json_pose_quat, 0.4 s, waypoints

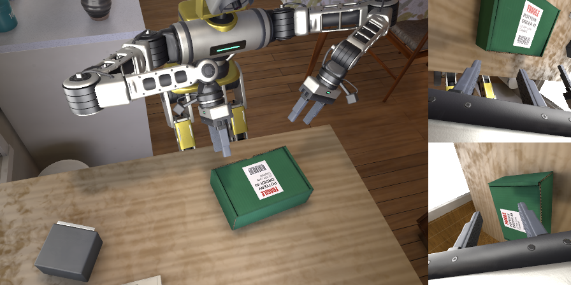R 409 -135 197, 67 2 -74, -74 -1 -67, 60. L 380 122 195, 15 -49 -86, 1 -86 50, 60. Base. Camera 882 -389 952, -53 26 -81, 36 93 6
{"right": {"position": [0.409, -0.135, 0.197], "rotation": [0.259, -0.664, 0.655, -0.251], "gripper": 0.060}, "left": {"position": [0.380, 0.122, 0.195], "rotation": [0.259, 0.963, 0.027, 0.073], "gripper": 0.060}, "base": [0.000, 0.000, 0.000]}

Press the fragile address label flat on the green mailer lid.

{"done": true}
